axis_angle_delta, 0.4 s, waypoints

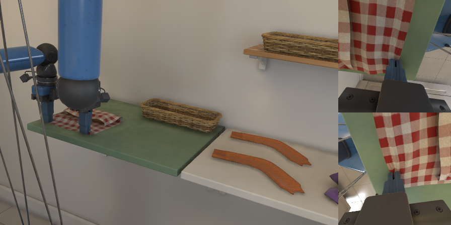R 324 -32 793, 0 0 -100, 100 1 0, 2. L 320 132 793, 0 0 -100, -100 -1 0, 2. Base. Camera -545 -754 1234, 86 41 -31, 46 -88 10

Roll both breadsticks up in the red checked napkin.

right position: 1.3 0.0 3.2; rotation: 0.64 -0.75 -0.15 0.1; gripper: 0.5
left position: 1.3 0.0 3.3; rotation: 0.14 -0.88 0.45 0.1; gripper: 0.5
base: 0.0 0.0 0.0
